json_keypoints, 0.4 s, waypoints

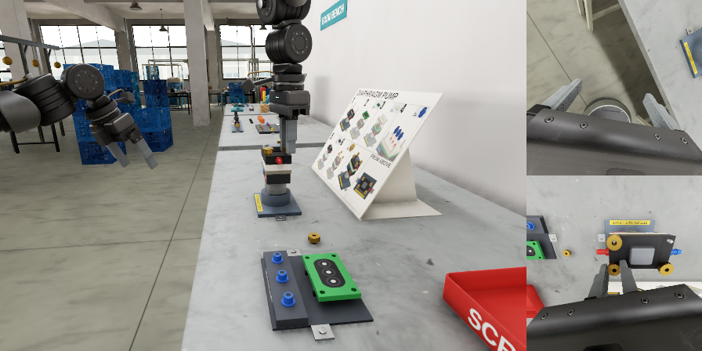R 580 -176 155, 0 0 -100, 60 80 0, 21. L 426 158 111, 40 -11 -91, -3 -99 11, 110. Base. Camera -7 -512 298, 79 54 -29, 56 -83 -2
{"right": {"points": [580.0, -175.7, 275.1, 568.0, -192.1, 155.1, 592.4, -159.6, 155.1]}, "left": {"points": [377.9, 171.4, 220.1, 424.6, 93.1, 118.5, 428.1, 222.2, 103.8]}, "base": [0.0, 0.0, 0.000]}

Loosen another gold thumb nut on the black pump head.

{"right": {"points": [580.5, -175.6, 274.0, 584.1, -184.9, 154.0, 577.2, -166.2, 154.1]}, "left": {"points": [378.0, 171.1, 220.2, 424.7, 92.8, 118.6, 428.2, 221.9, 103.8]}, "base": [-0.3, 0.0, 0.000]}
